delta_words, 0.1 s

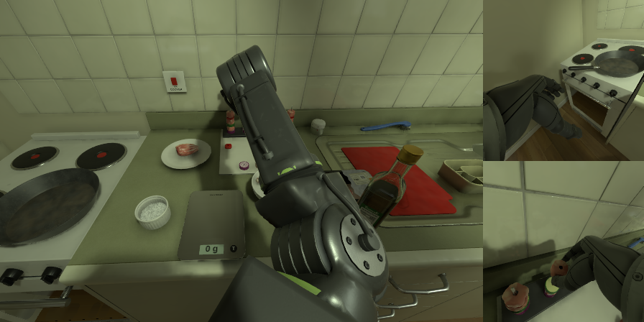R 27 350 790, -28 91 29, 72 0 70, 16, tips 13 18 104, 12 57 105, 5 38 53, -9 36 47, -18 35 43. L -500 286 -119, 17 88 44, 93 0 -37, 72, tips 13 3 104, 18 -82 105, 4 -82 105, -11 -82 102, -23 -83 89. Base. Head -58 40. Camera 497, 0 64 77, 100 0 0

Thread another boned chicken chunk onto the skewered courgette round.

R down 38 close 15t500512498i502488497m500500500r500499500l500500500 L right 0 tipaway 0i500500500m500499500l500500500 B500500500 E500500
